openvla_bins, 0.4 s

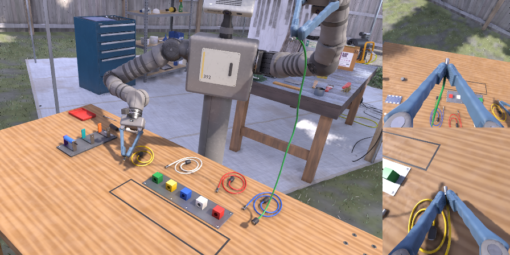R -271 110 1247, -14 95 -29, -99 -13 7, 2. L 251 -224 698, -53 79 -31, -79 -33 51, 0. Camera 712, 9 -89 -44

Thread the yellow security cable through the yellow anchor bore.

135 61 95 142 130 129 0 128 128 128 128 128 128 0
